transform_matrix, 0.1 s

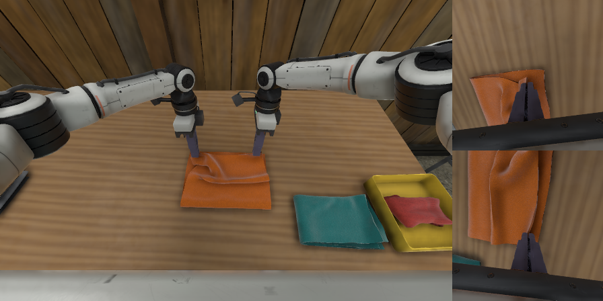R 525 -104 810, -20 5 -98, 98 -4 -20, 3. L 519 106 810, -19 -4 -98, 98 -6 -19, 3. Base. Head 0 55. Camera 143 0 1351, 58 0 -81, 0 -100 0
right matrix: 0.052 0.979 -0.198 0.525 0.998 -0.044 0.047 -0.104 0.037 -0.200 -0.979 0.810; gripper: 0.003
left matrix: 0.048 0.980 -0.194 0.519 0.997 -0.057 -0.042 0.106 -0.052 -0.192 -0.980 0.810; gripper: 0.003
base: 0.000 0.000 0.000
head: 0.001 0.952

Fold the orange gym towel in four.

right matrix: 0.053 0.977 -0.206 0.532 0.998 -0.044 0.045 -0.104 0.035 -0.208 -0.978 0.799; gripper: 0.002
left matrix: 0.051 0.980 -0.194 0.524 0.997 -0.060 -0.041 0.106 -0.052 -0.191 -0.980 0.800; gripper: 0.002
